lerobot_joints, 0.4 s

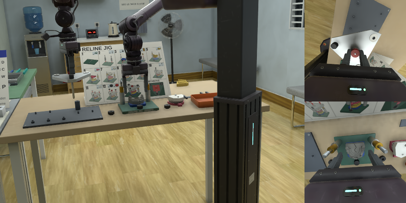R joints 70 11 -111 86 -64 -19 22, 379 -6 80, 0 0 -100, -61 -79 0, 81. L joints 93 41 -117 89 -65 3 25, 511 235 197, 0 0 -100, 92 -39 0, 26. Torso joints 898. Base. Camera -602 1089 413, 61 -75 -26, -78 -62 -5
{"right_j1.pos": 69.6, "right_j2.pos": 11.2, "right_j3.pos": -110.9, "right_j4.pos": 86.2, "right_j5.pos": -63.8, "right_j6.pos": -18.9, "right_j7.pos": 22.3, "right_grip.pos": 74, "left_j1.pos": 93.3, "left_j2.pos": 40.5, "left_j3.pos": -117.3, "left_j4.pos": 88.7, "left_j5.pos": -64.5, "left_j6.pos": 2.8, "left_j7.pos": 25.3, "left_grip.pos": 23, "t1.pos": 897.6, "forward.pos": 0.0, "left.pos": 0.0, "turn_left.pos": 0.0}

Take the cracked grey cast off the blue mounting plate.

{"right_j1.pos": 66.9, "right_j2.pos": 9.5, "right_j3.pos": -113.9, "right_j4.pos": 80.6, "right_j5.pos": -58.6, "right_j6.pos": -18.1, "right_j7.pos": 18.6, "right_grip.pos": 74, "left_j1.pos": 93.6, "left_j2.pos": 40.6, "left_j3.pos": -117.3, "left_j4.pos": 88.9, "left_j5.pos": -64.8, "left_j6.pos": 2.9, "left_j7.pos": 25.4, "left_grip.pos": 0, "t1.pos": 897.5, "forward.pos": 0.0, "left.pos": -0.1, "turn_left.pos": 0.0}
